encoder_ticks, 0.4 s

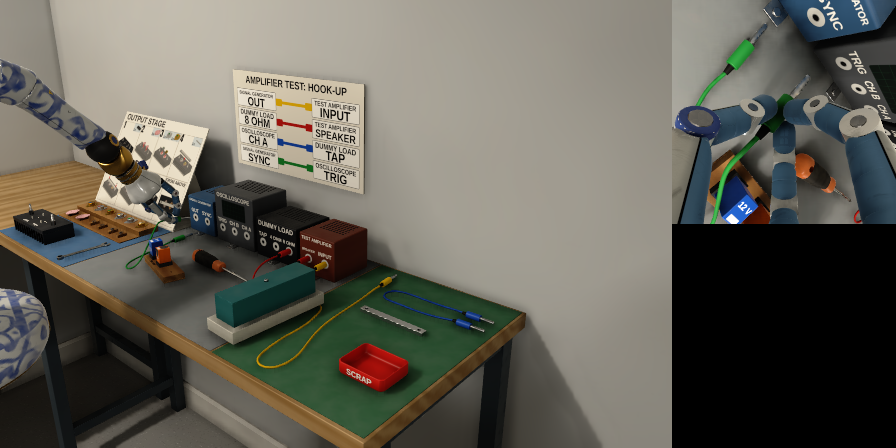R joints -58 36 -27 103 -18 13 110, 584 293 92, 60 6 -80, 48 -83 30, 9, tips 0 -14 146, 8 4 144, -12 7 147. Torso joints 532. Base. Camera 110 -1204 631, 51 79 -35, 84 -55 -1
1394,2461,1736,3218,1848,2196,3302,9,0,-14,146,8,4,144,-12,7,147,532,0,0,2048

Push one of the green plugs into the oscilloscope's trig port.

1390,2544,1690,3216,1841,2075,3332,0,1,-10,144,7,4,144,-9,2,145,532,0,0,2048
